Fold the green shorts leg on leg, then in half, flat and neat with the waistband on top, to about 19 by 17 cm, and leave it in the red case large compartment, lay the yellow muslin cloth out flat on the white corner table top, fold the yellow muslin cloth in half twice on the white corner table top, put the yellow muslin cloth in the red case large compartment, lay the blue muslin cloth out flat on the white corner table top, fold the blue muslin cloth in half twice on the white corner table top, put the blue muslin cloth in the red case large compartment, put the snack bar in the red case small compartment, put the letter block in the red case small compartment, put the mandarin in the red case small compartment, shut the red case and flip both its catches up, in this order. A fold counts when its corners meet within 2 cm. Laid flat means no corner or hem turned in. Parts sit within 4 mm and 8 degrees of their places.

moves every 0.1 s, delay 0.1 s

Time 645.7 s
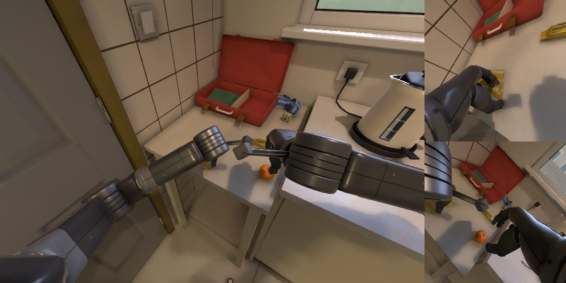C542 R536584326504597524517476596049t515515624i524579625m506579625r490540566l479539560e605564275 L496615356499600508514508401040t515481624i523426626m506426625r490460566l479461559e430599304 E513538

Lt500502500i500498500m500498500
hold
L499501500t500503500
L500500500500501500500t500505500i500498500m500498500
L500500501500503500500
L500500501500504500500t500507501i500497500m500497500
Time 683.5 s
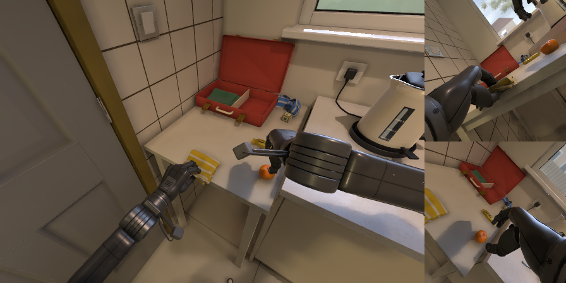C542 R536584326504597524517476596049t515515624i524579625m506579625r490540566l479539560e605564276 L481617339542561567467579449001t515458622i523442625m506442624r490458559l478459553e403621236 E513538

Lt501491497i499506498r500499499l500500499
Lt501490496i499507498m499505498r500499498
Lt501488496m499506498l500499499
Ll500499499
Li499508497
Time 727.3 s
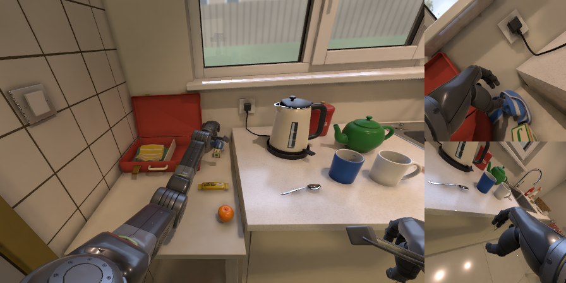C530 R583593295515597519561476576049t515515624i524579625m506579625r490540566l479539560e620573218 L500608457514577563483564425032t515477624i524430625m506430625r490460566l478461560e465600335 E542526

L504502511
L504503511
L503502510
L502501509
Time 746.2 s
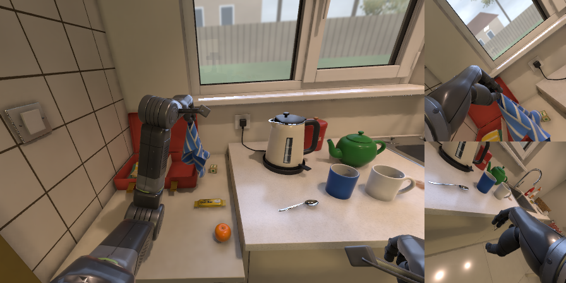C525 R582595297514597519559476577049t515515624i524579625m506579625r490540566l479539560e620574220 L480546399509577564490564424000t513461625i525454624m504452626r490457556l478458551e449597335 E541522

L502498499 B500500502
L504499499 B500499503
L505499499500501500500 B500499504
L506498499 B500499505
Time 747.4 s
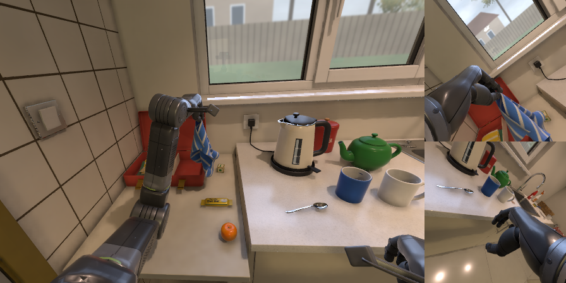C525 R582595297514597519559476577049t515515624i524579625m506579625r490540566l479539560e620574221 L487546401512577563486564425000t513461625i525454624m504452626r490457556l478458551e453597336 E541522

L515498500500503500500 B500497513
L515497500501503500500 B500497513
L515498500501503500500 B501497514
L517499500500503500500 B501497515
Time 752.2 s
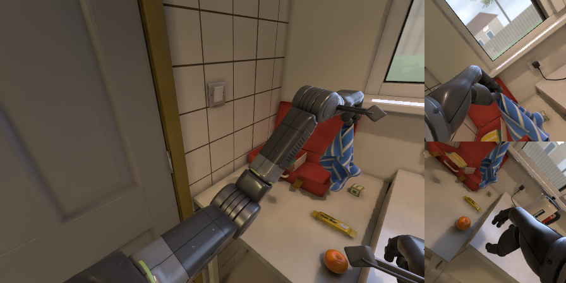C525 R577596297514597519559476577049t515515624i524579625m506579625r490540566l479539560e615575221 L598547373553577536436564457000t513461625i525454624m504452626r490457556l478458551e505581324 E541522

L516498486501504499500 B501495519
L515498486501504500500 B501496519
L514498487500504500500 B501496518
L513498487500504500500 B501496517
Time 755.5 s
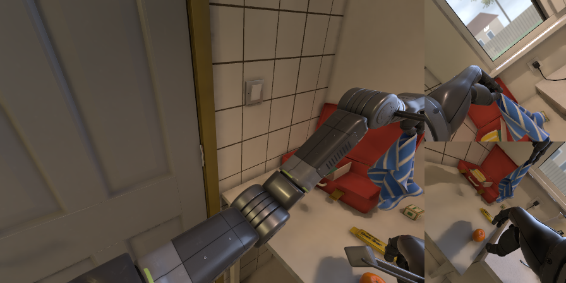C525 R580596294514597519560476576049t515515624i524579625m506579625r490540566l479539560e617576218 L623548350560577524429564471000t513461625i525454624m504452626r490457556l478458551e519576315 E541522

L479499509e481503519
L476499509e478503520
L475501509e477504521
L475500509e475503520
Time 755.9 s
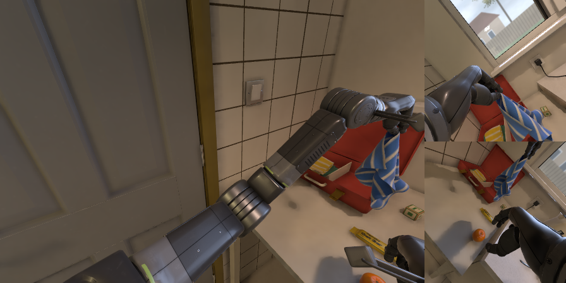C525 R580596294515597519560476576049t515515624i524579625m506579625r490540566l479539560e617576217 L615548354560576524429565471000t513461625i525454624m504452626r490457556l478458551e510578323 E541522

L475500509e474501519
L474499509e474500518
L474500508e476503515
L474501508
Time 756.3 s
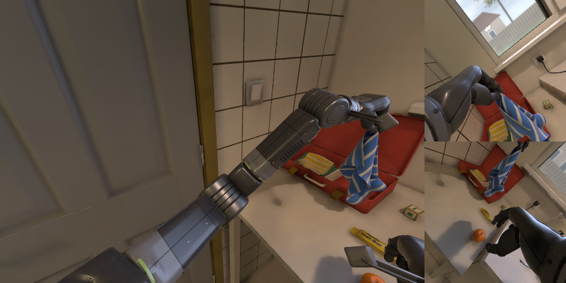C525 R580597294515597519560476576049t515515624i524579625m506579625r490540566l479539560e617576217 L604549358560576524429565471000t513461625i525454624m504452626r490457556l478458551e500579331 E541522

L474499507
L474500507
L475500506
L474500506
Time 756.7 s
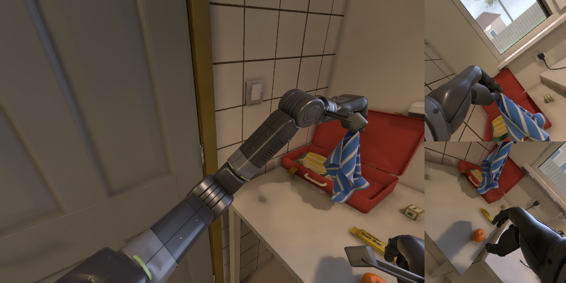C526 R580596294515597519560476576049t515515624i524579625m506579625r490540566l479539560e617576217 L595549361560576524429565471000t513461625i525454624m504452626r490457556l478458551e492582334 E541522

L474500506
L474500505
L474501505
L474501504
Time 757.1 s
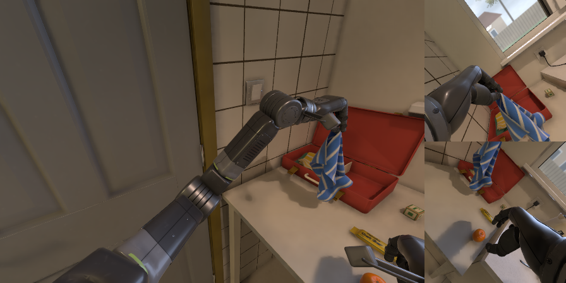C526 R580596294515597519560476576049t515515624i524579625m506579625r490540566l479539560e617576217 L584550364560576524429565471000t513461625i525454624m504452626r490457556l478458551e484584336 E541522

L474500504
L474500503
L474501503
L474501502
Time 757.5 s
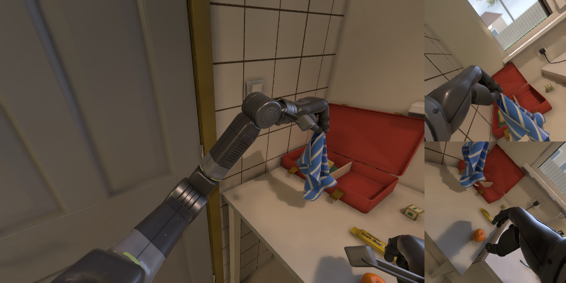C526 R580596294515597519560476576049t515515624i524579625m506579625r490540566l479539560e617576217 L574550365560576524429565471000t513461625i525454624m504452626r490457556l478458551e476587338 E541522

L474501502
L475501501
L477501501
L481501500
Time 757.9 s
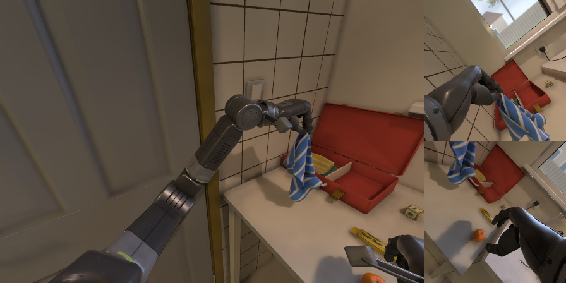C526 R580596294515597519560476576049t515515624i524579625m506579625r490540566l479539560e617576217 L564551366560576524429565471000t513461625i525454624m504452626r490457556l478458551e468589339 E541522

L486500500
L493500499
hold
hold
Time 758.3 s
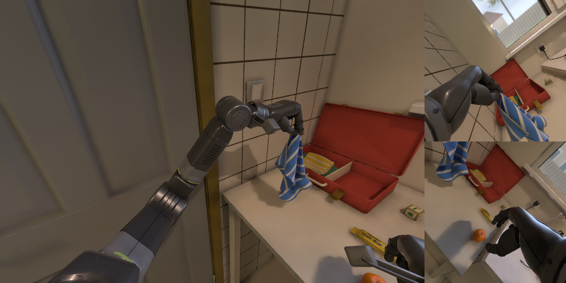C526 R580596294515597519560476576049t515515624i524579625m506579625r490540566l479539560e617576217 L561552367560576524429564471000t513461625i525454624m504452626r490457556l478458551e465590339 E541522

hold
hold
L499498499
hold
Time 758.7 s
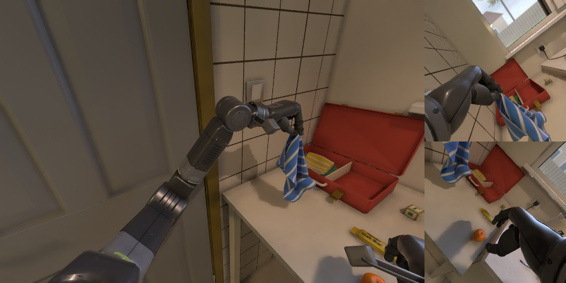C526 R580596294515597519560476576049t515515624i524579625m506579625r490540566l479539560e617576217 L560552367560577524429564471000t513461625i525454624m504452626r490457556l478458551e465590339 E541522

L498499499
L499499499
hold
hold
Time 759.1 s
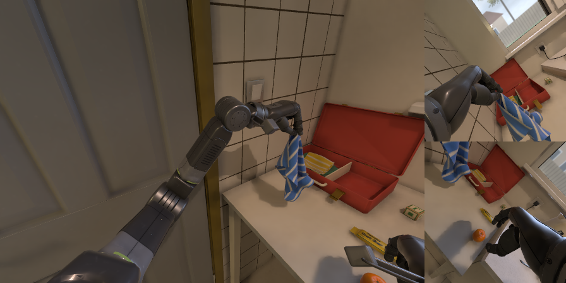C526 R580596294515597519560476576049t515515624i524579625m506579625r490540566l479539560e617576217 L560552367560576524429564471000t513461625i525454624m504452626r490457556l478458551e464590339 E541522

hold
hold
hold
E499501
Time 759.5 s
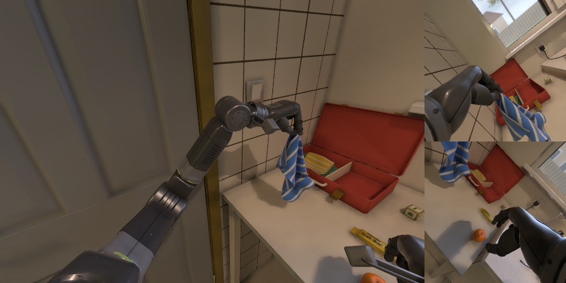C526 R580596294515597519560476576049t515515624i524579625m506579625r490540566l479539560e617576217 L560552367560577524429564471000t513461625i525454624m504452626r490457556l478458551e465590339 E541522

E484506
E456514
E426524
E408529
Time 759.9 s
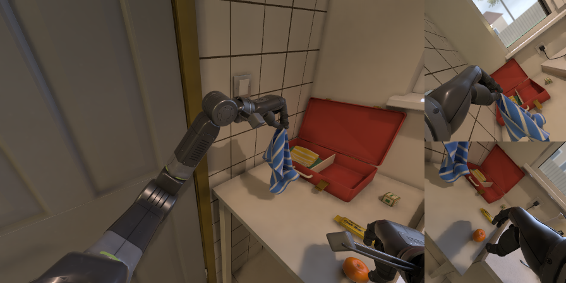C527 R576596299513597520555476580049t515515624i524579625m506579625r490540566l479539560e618575225 L551551370558577528431564467000t513461625i525454624m504452626r490457556l478458551e458589337 E533524

E411528
E435520
hold
hold
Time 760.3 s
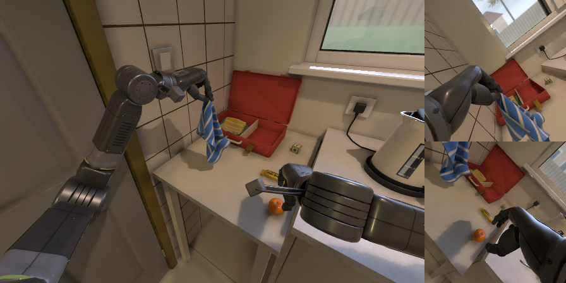C534 R543591323505597523522476594049t515515624i524579625m506579625r490540566l479539560e609571269 L494546380544577547448564444000t513461625i525454624m504452626r490457556l478458551e419584315 E514530

hold
hold
hold
hold
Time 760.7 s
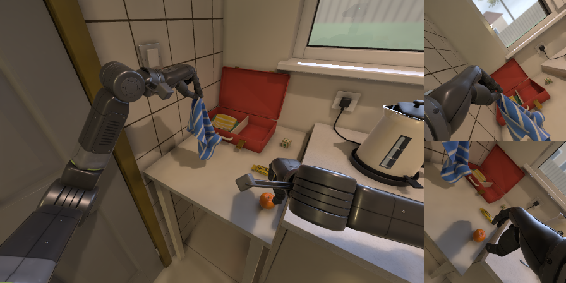C535 R545594324504597524518476595049t515515624i524579625m506579625r490540566l479539560e613573273 L493549379542577549451564442000t513461625i525454624m504452626r490457556l478458551e422587310 E514530

hold
hold
hold
hold
hold
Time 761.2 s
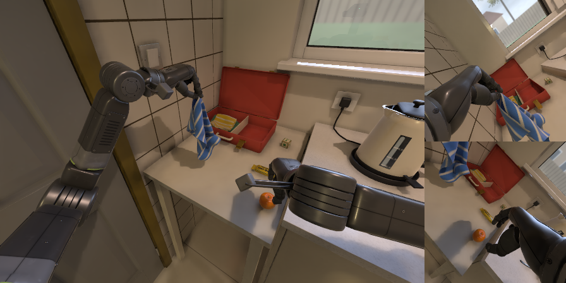C535 R545594324504597524518476595049t515515624i524579625m506579625r490540566l479539560e613573273 L493549379542577549451564442000t513461625i525454624m504452626r490457556l478458551e422587310 E514530

hold
hold
hold
hold
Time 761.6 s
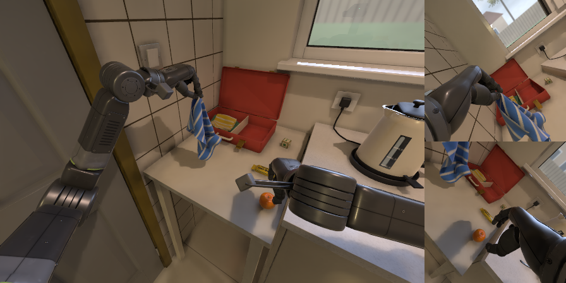C535 R545594324504597524518476595049t515515624i524579625m506579625r490540566l479539560e613573273 L493549379542577549451564442000t513461625i525454624m504452626r490457556l478458551e422587310 E514530

hold
hold
hold
hold
hold
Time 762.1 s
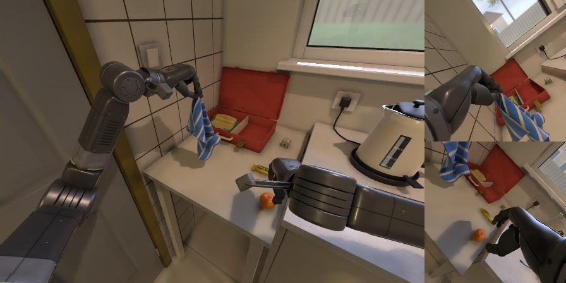C535 R545594324504597524518476595049t515515624i524579625m506579625r490540566l479539560e613573273 L493549379542577549451564442000t513461625i525454624m504452626r490457556l478458551e422587310 E514530

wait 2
R500494499e497506499 L500494498e499495499
R500486498e492511497 L500486497e499487498
R500478498501500500500e488509495 L500476497501500500500e500478496
R500473498e487504494 L500471497e501473496
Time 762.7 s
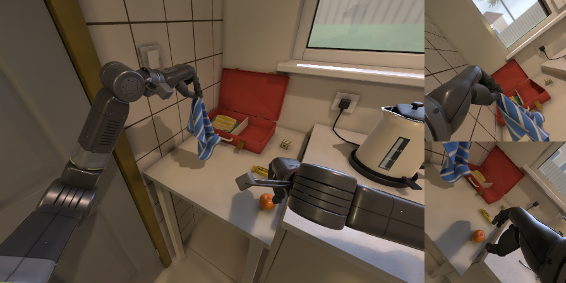C535 R538588326504597524517476596049t515515624i524579625m506579625r490540566l479539560e604574274 L486544380542576549451565442000t513461625i525454624m504452626r490457556l478458551e415580310 E514530

R501471498e486500495 L500470498e502471497
R501475499e487498495 L501475499e502474497
R501478500e488497495 L501478500e502477497
R500480500e487497495 L501480501e501478496
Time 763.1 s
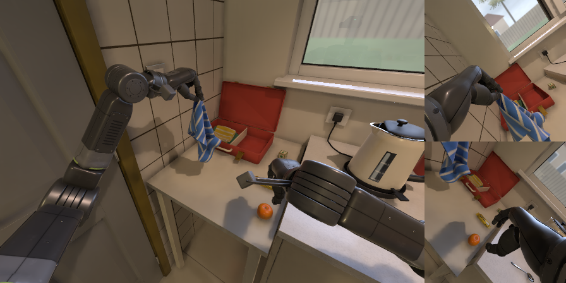C533 R541587331504597524518475595049t515515624i524579625m506579625r490540566l479539560e602583277 L489542385542576550451565442000t513461625i525454624m504452626r490457556l478458551e418579314 E514530

R500482499e486500494 L501482500e500480496
R500488499500500500500e486505492 L501488499500500500500e500485495
R501496499e490509493 L501496499
Re494507497
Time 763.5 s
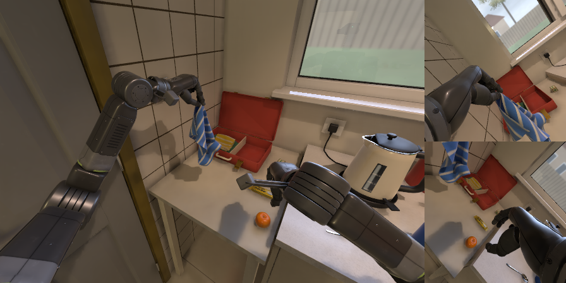C532 R542591332504597524518476595049t515515624i524579625m506579625r490540566l479539560e598594275 L491546387542576549450565442000t513461625i525454624m504452626r490457556l478458551e420583315 E514530

hold
R500498499500500500500
hold
hold
